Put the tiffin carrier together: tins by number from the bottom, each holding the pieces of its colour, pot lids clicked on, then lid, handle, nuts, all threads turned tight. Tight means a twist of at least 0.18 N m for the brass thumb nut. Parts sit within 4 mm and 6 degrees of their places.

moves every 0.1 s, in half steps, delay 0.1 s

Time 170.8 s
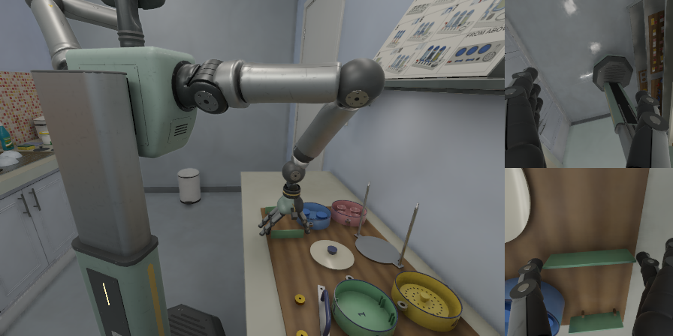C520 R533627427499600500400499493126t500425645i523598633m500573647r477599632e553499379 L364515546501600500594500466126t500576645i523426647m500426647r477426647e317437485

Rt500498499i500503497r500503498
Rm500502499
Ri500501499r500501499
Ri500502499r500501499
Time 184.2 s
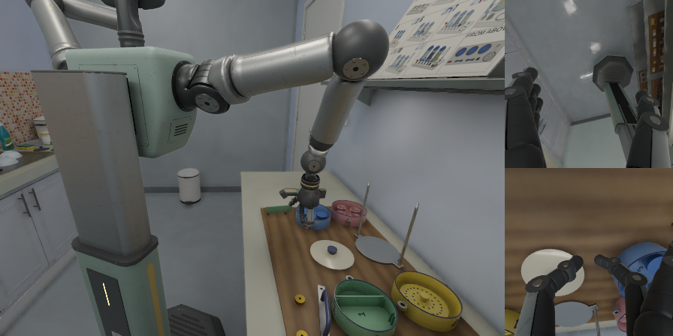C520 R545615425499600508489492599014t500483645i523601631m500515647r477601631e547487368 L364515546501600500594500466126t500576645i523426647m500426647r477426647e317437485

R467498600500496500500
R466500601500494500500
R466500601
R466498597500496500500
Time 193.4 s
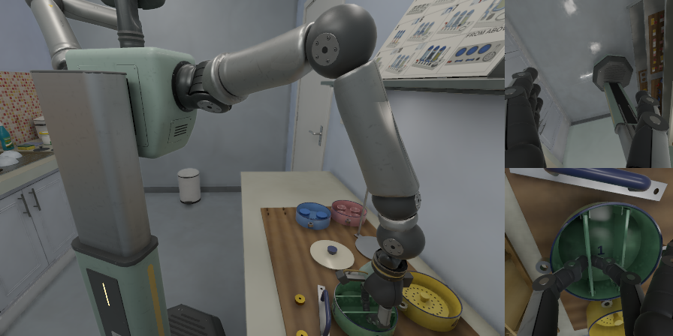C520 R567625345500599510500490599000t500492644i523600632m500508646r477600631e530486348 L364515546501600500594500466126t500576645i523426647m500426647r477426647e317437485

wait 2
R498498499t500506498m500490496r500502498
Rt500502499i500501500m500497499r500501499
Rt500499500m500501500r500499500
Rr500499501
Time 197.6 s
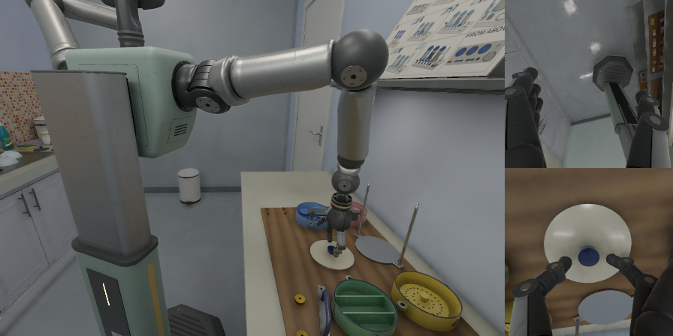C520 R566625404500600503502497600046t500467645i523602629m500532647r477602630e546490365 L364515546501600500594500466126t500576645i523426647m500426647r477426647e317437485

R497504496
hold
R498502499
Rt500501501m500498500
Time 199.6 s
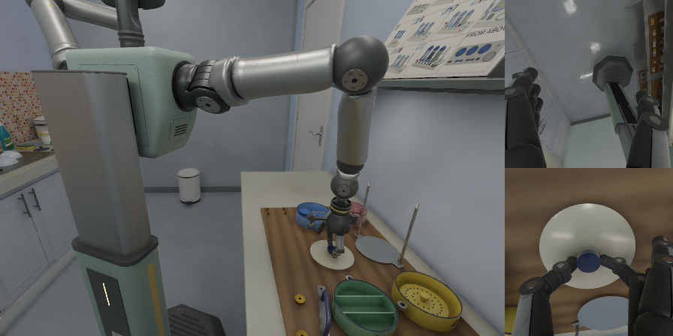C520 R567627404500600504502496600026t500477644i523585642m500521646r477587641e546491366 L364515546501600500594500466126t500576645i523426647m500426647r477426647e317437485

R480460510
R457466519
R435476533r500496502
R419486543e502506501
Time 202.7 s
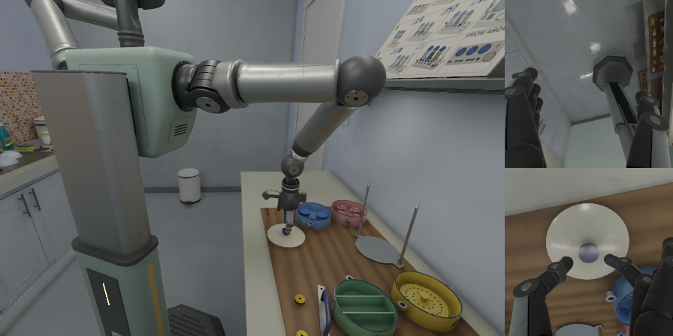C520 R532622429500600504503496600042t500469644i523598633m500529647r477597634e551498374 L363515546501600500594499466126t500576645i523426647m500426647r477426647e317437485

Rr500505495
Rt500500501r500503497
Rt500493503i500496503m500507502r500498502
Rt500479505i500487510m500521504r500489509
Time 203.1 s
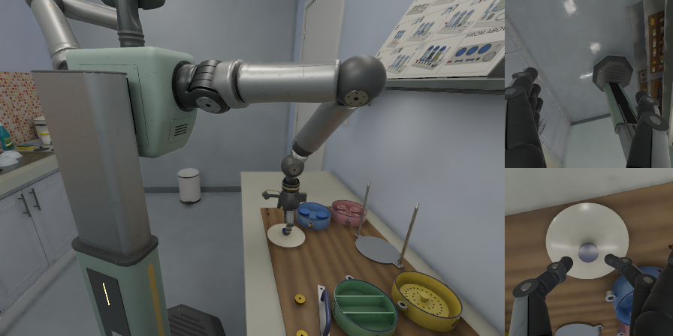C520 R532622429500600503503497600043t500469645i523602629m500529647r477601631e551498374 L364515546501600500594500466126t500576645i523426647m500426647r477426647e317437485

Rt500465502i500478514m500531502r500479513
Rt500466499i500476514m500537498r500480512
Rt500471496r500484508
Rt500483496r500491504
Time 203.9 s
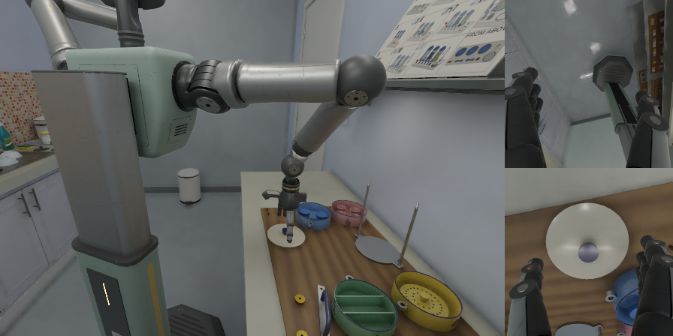C520 R532622429500600503503497600126t500425645i523574647m500573647r477575646e551498374 L364515546501600500594500466126t500576645i523426647m500426647r477426647e317437485

R534466485t500508500i500492500m500492500r500491500
R560462473500494500500t500510500i500490500m500491500r500490500e474472458
R583466462498488499500t500510500i500490500m500490500r500490500
R593478459498484499500t500508500i500491500m500495500r500495500
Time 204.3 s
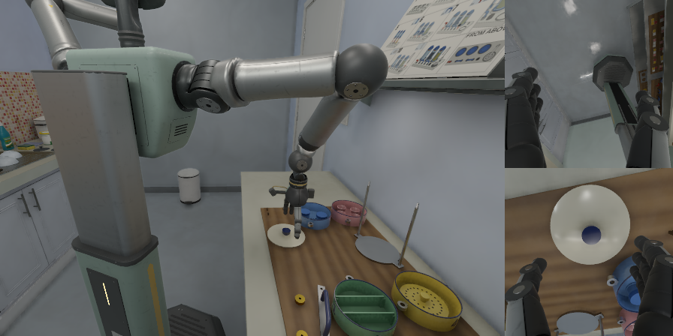C520 R542615425500600503500497600112t500434645i523564647m500564647r477564647e546492366 L363515546501600500594499466126t500576645i523426647m500426647r477426647e317437485

R600490460498482499500t500507500i500496500m500495500r500496500
R602496460498484499500t500502500i500501500m500499500r500499500
R601498462498486499500t500498500i500499500m500497500r500497500
R599500461496486498500t500496499i500499500m500499500r500499500
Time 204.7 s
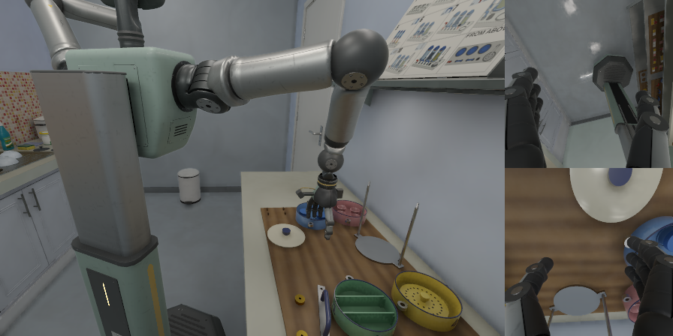C520 R562613418500600502489498599100t500441646i523558647m500559647r477559647e545489365 L364515546501600500594499466126t500576645i523426647m500426647r477426647e317437485

R598500459496484498500t500500499i500497500m500497500r500497500
R598502459498484499500i500501500m500499500r500499500e513516515
R593504461498486499500t500508500i500497500m500496500r500496500e515524519
R573502469499490497500t500501500i500499500m500499500r500499500
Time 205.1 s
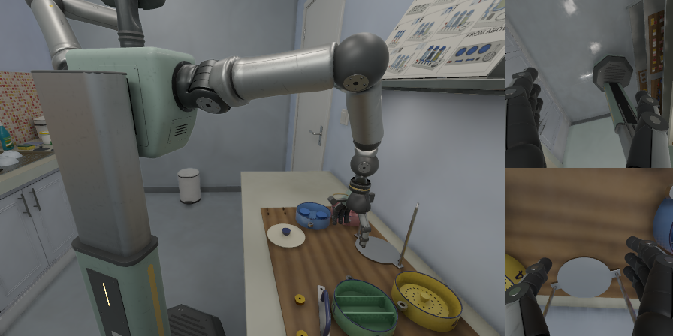C520 R584614409499600501477499597100t500439645i523557647m500557647r477557647e547491368 L364515546501600500594499466126t500576645i523426647m500426647r477426647e317437485

R548502479499494497500t500502500i500500499m500499500
R523500489t500506500i500497500m500497500r500497500
Rt500501500i500500499m500501500r500501500
R498496499i500500501m500501500r500501500
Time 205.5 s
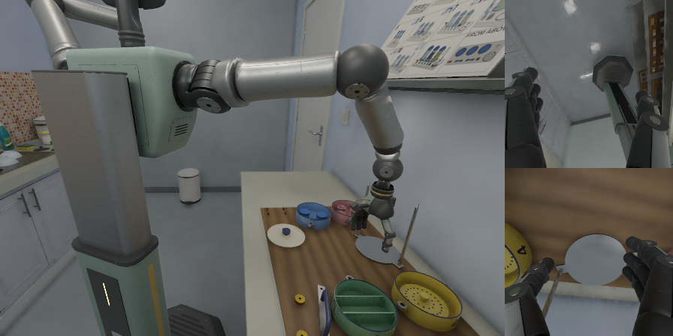C520 R597615405500600500472500596094t500443645i523556647m500555647r477555647e549494371 L364515546501600500594500466126t500576645i523426647m500426647r477426647e317437485

Rt500498500i500501500
hold
hold
R514504507
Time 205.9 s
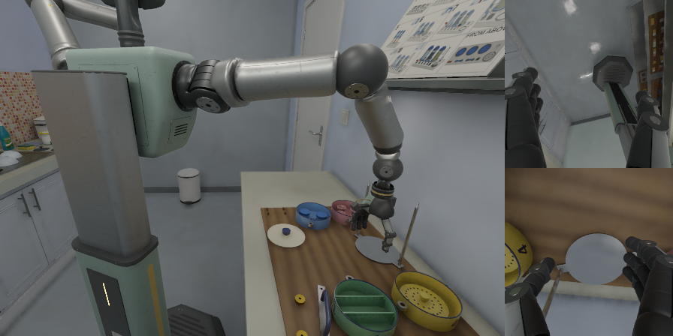C520 R597615405500600500472500596095t500443645i523556647m500556647r477556647e549494371 L364515546501600500594500466126t500576645i523426647m500426647r477426647e317437485

R531512518
R546518525
R556522527
R557524525
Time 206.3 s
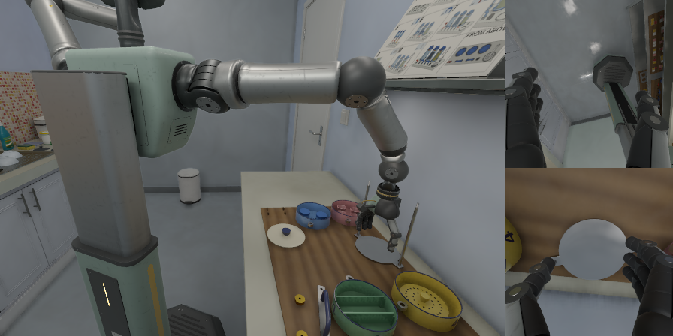C520 R605618409500600500472500596095t500443645i523556647m500556647r477556647e552499376 L364515546501600500594500466126t500576645i523426647m500426647r477426647e317437485

R551522523
R538516514
R528512511
R513504504
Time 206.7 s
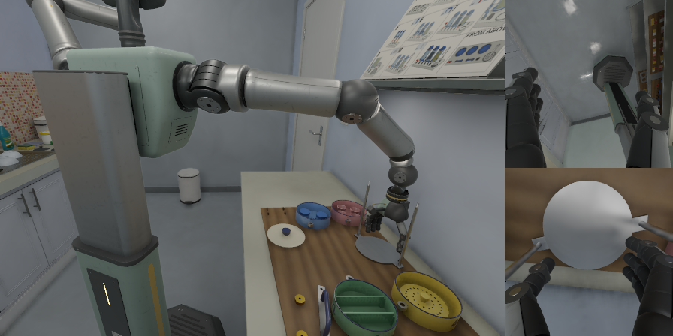C520 R616623414500600500472500596095t500443645i523556647m500556647r477556647e556509388 L364515546501600500594500466126t500576645i523426647m500426647r477426647e317437485

R502500501
hold
R498498499500500500500
hold
hold
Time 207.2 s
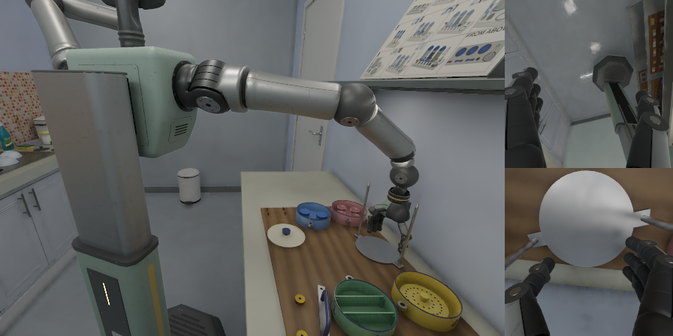C520 R617623414500600500472500596095t500443645i523556647m500556647r477556647e557511391 L364515546501600500594500466126t500576645i523426647m500426647r477426647e317437485

Rt500499500
Rt500492499i500508499m500508499r500507499
R496496498t500477494i500523495m500523495r500518496
Rt500465487i500532491m500532491r500534490
Rt500463482i500538483m500538483r500535486
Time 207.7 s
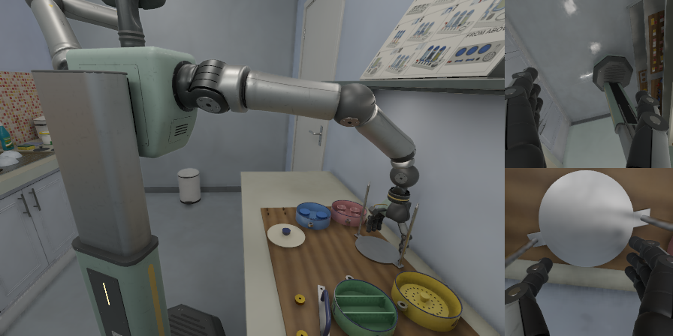C520 R617623414500600500472500596110t500436644i523564646m500564646r477563646e557511391 L364515546501600500594500466126t500576645i523426647m500426647r477426647e317437485

Rt500473484r500526487
Rm500516490r500515490
Rr500508494
Rt500494494i500502498
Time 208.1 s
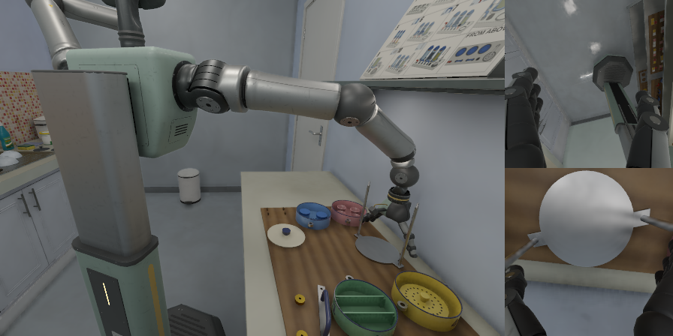C520 R617623414500600500472500596126t500404631i523600630m500600630r477598632e557511391 L364515546501600500594500466126t500576645i523426647m500426647r477426647e317437485

Rt500496496
R496498498
R487498494
R478496489
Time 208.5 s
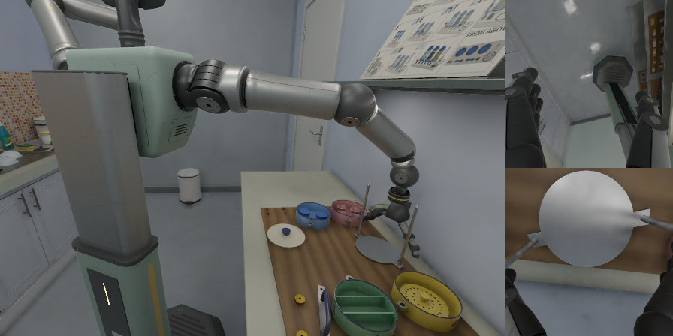C520 R616624414500600500472500596126t500398625i523601630m500603629r477601630e557510390 L364515546501600500594500466126t500576645i523426647m500426647r477426647e317437485

R473496487500504500500
R467496486500508500500
R451498481500518500500
R438498476501526498500i500503498
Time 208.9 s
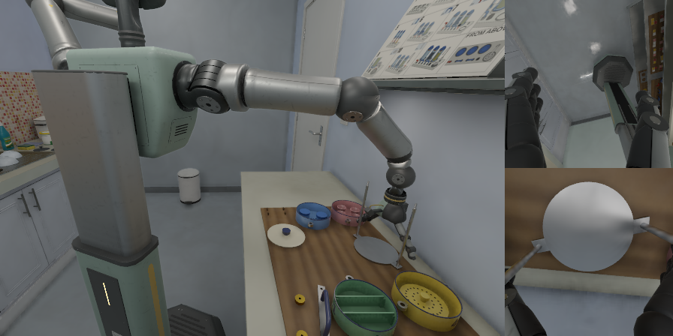C520 R612623412500600500475500597126t500398625i523601630m500603629r477601630e556507386 L364515546501600500594500466126t500576645i523426647m500426647r477426647e317437485

R423498476502530501500
R417496479502528501500
R417498484500518500500t500499500
R418498487
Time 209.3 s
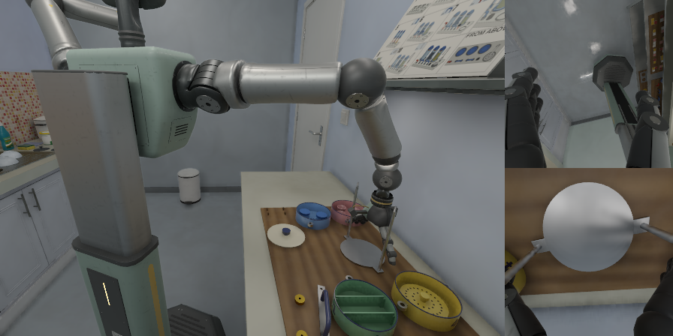C520 R597623407500600500495500600126t500398625i523604628m500603629r477601630e552498376 L364515546501600500594500466126t500576645i523426647m500426647r477426647e317437485

R418498489
R417498488i500499500e480480468
R419498487e482482473
R425498490t500501500i500499500e483480476
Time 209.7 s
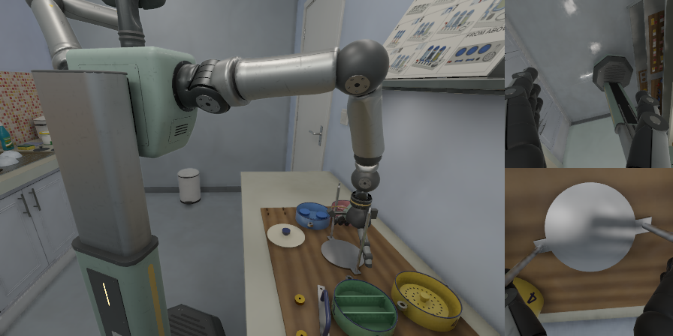C520 R580623404500600500498500600126t500397625i523603628m500603629r477601629e548492369 L364515546501600500594500466126t500576645i523426647m500426647r477426647e317437485

R438498490i500501499e486484482
R454498493e493488492
R469500496i500503497
R481498498
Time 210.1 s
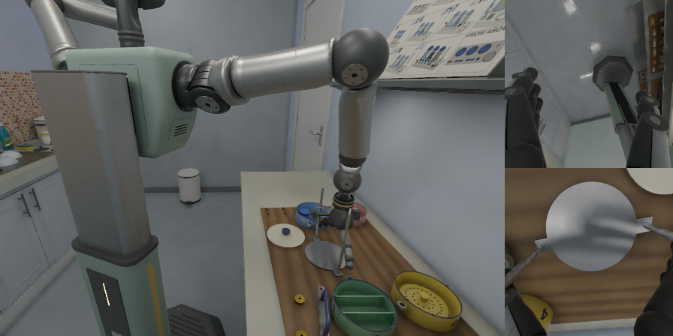C520 R566623402500600500498500600126t500398625i523601630m500603629r477601629e545488365 L364515546501600500594500466126t500576645i523426647m500426647r477426647e317437485

R496498498i500503497
R510498498i500505496
R520498501501500498500i500504497
R523498502i500502498
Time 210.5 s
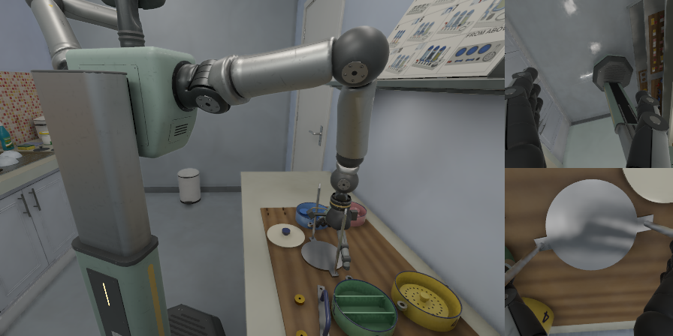C520 R566623402500600500498500600126t500398625i523601629m500603629r477601629e545489366 L364515546501600500594500466126t500576645i523426647m500426647r477426647e317437485

R514498503
hold
Ri500502499
hold
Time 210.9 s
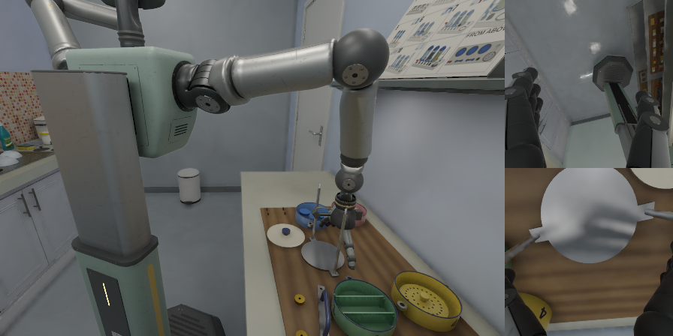C520 R569623403500600500498500600126t500398625i523602629m500603629r477601629e546489366 L364515546501600500594500466126t500576645i523426647m500426647r477426647e317437485

R498496499 L496498498
R498486499e500490500 L496488498e502488501
R498472499e500474500 L496472498e502472501
R498458499e498462499 L496458498e502460501
R496450498e497456496 L496450498e503456499
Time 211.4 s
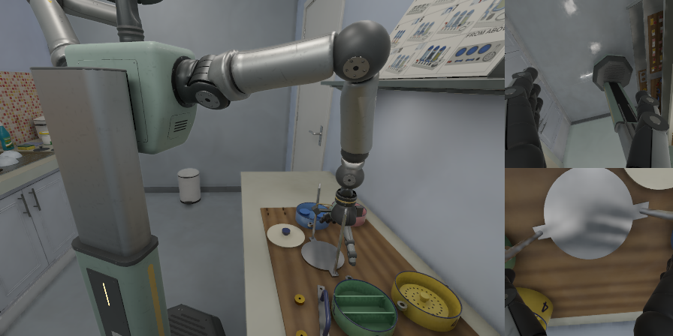C520 R569618403500600500498500600126t500398625i523603629m500603629r477601629e546484366 L364510546501600500594500466126t500576645i523426647m500426647r477426647e317432485

R496446498e497454496 L496448498e505454498
R499454497e500458500 L496458498e502458501
R499464497e503462504 L496464498e498462504
R498474499e505470507 L498474499e496466507
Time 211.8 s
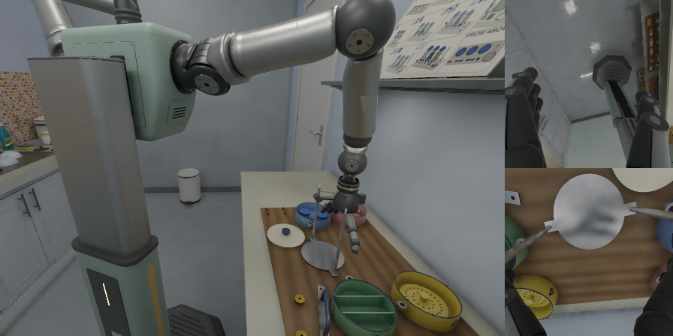C520 R569608403500600500498500600126t500398625i523603629m500603629r477601629e545474365 L363500546501600500594500466126t500576645i523426647m500426647r477426647e318422485

L498488499
hold
hold
hold
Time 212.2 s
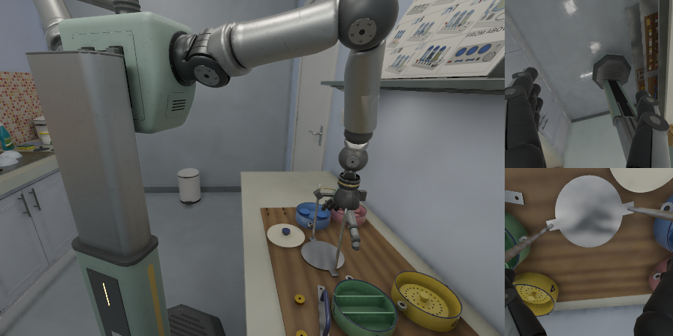C520 R569607403500600500498500600126t500398625i523603629m500603629r477601629e546472366 L364498546501600500594500466126t500576645i523426647m500426647r477426647e317420485

hold
R516496499t500502502i500497502m500497502r500497502
R535494497t500505505i500493504m500493504r500493504
R549490486500506500500t500508508i500490506m500490506r500490506
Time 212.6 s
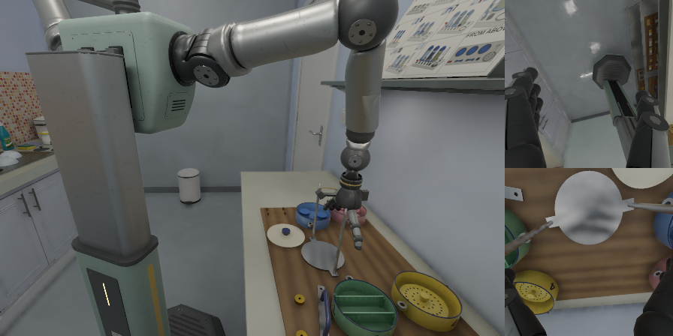C520 R573606402500600500498500600126t500399626i523600631m500600631r477598631e546473367 L364498546501600500594500466126t500576645i523426647m500426647r477426647e317420485

R554482471500516500500t500511509i500489506m500489506r500489507
R525466443500528500500t500512510i500489507m500489507r500490507
R490456420500538500500t500506505i500496503m500491506r500496503
R473460414501540498500t500505504i500496503m500496503r500496503
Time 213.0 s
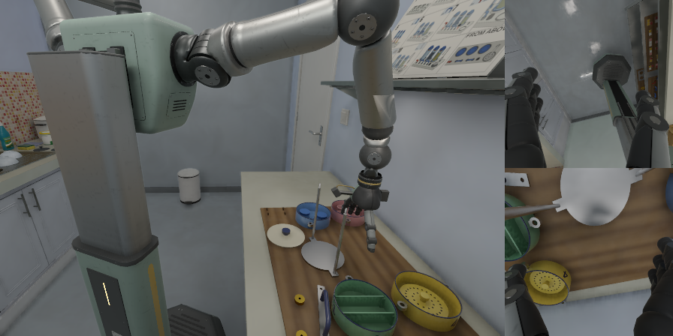C520 R580601394500600500514500599126t500409635i523588637m500588638r477588638e545471365 L364498547500600500594500466126t500576645i523426647m500426647r477426647e317420485

R469468418501538498500t500504502i500499501r500498501
R471480428500532500500t500509505i500495503m500496502r500494503e462478464
R476492435500528500500t500501501i500499500m500499500r500499500
R478502440502526501500t500505502i500497501m500497501r500498501
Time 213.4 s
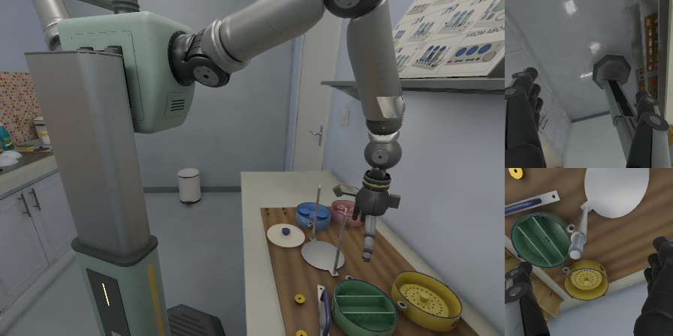C520 R574596375501600500543500590126t500415639i523585640m500584640r477583641e534462354 L363498546501600500594499466126t500576645i523426647m500426647r477426647e317420485

R481510444502524501500t500509504i500495502m500495502r500496502
R483520443500528500500t500499500i500500501m500501500r500501500
R483532443500534500500
R483548438500540500500
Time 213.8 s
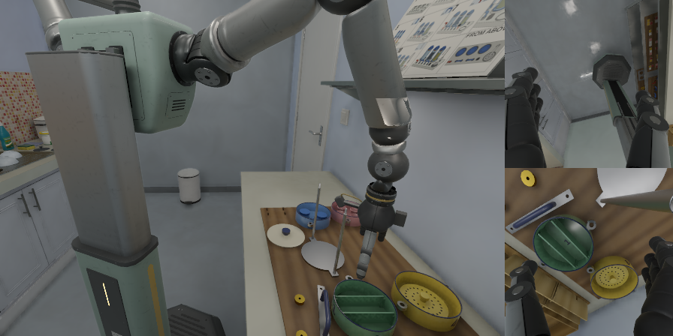C520 R571599364500600501559499581126t500418641i523583641m500582641r477582641e531462351 L364498546501600500594500466126t500576645i523426647m500426647r477426647e317420486

R483558438501542498500
R485554448501534498500
R489538463500524500500e498534490
R493518483e495522491
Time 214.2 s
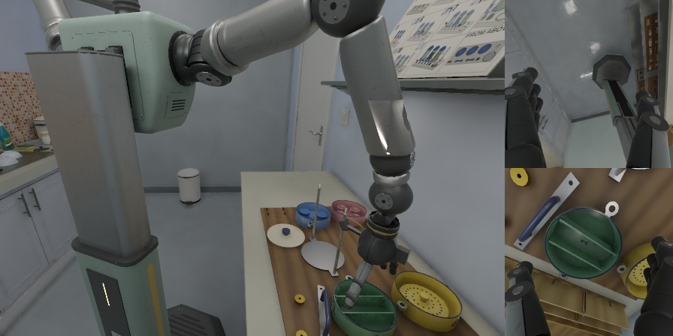C520 R568611352501600501579499562126t500414639i523585640m500584640r477584641e531471348 L364498546501600500594499466126t500576645i523426647m500426647r477426647e317420486

R495504496e497506496
R498498499498500499500
hold
hold
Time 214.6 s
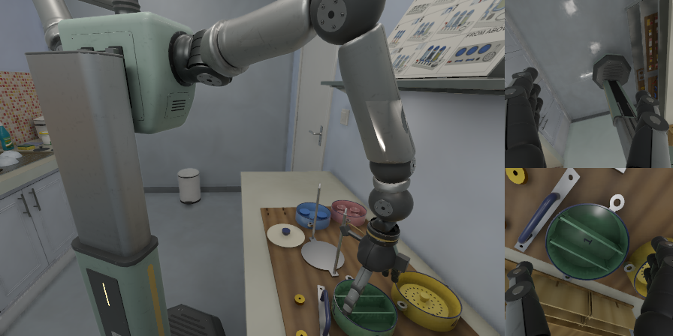C520 R567613351501600500581499559126t500414639i523585640m500584640r477584641e530473347 L364498546501600500594500466126t500576645i523426647m500426647r477426647e317420485

R496512498
R496526498
R496538500
R496542498
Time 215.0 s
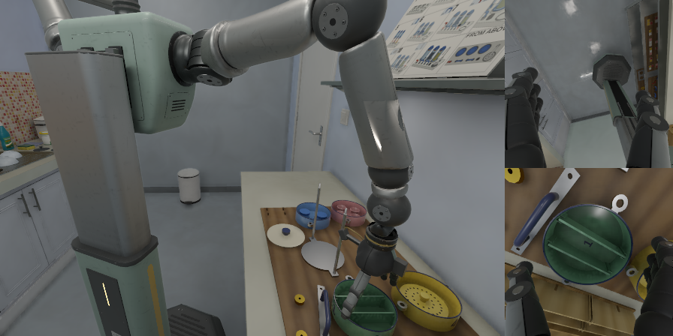C520 R567617351501600500581499559126t500414639i523585640m500584640r477584641e532476348 L364498546501600500594500466126t500576645i523426647m500426647r477426647e317420485

R498534499
R498520499
R497510501
R496502498
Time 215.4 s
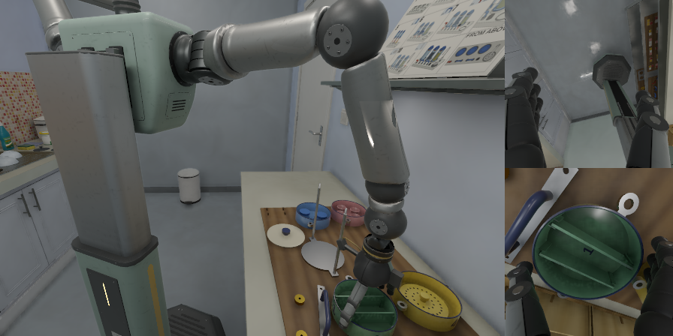C520 R567624351501600500581499559126t500414639i523585641m500584640r477584641e534482350 L364498546501600500594500466126t500576645i523426647m500426647r477426647e317420485

hold
hold
Rt500505503i500496502m500498501r500498501
Rt500508504i500493504m500495503r500495503
Rt500511505i500490505m500491505r500491505
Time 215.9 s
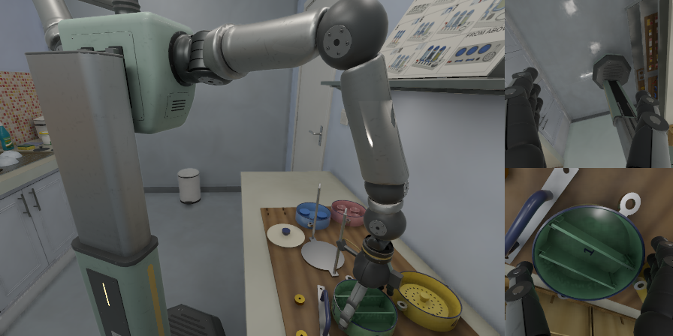C520 R567624351501600500581499559126t500415640i523583641m500584641r477584641e535482350 L364498546501600500594500466126t500576645i523426647m500426647r477426647e317420485

R496498498t500512504i500489504m500489505r500489505
Rt500505502i500488503m500489504r500489504
Rt500494497i500499500m500502499r500491502
Rt500500501i500496502m500500501r500495502
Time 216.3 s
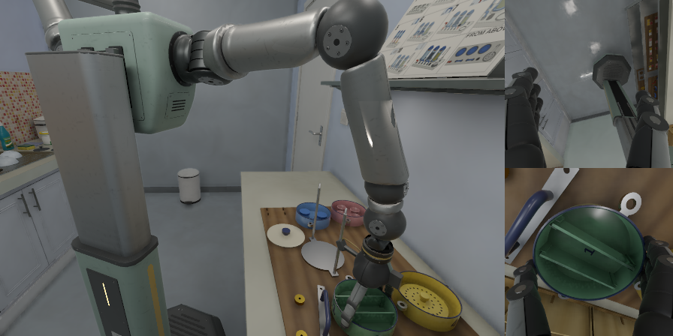C520 R567624351501600500581499559126t500422642i523573645m500577644r477573646e534482350 L364498546501600500594500466126t500576645i523426647m500426647r477426647e317420485

Rt500516506i500492503m500495502r500493503
Rt500531509i500482505m500486505r500488504
Rt500532509i500482505m500485505r500486504
Rt500538509i500475503m500479507r500479503
